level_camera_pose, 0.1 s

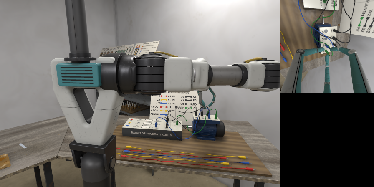R 413 310 1024, 32 88 36, 62 -48 62, 24, tips 0 -18 199, 16 9 200, -16 9 200. Base. Camera 1461, -1 21 98, 100 3 0
R603578506532588536562452562024t500500500i500500500m500500500 B500500500

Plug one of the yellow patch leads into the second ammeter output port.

R588575500520594529575467557024i501500500
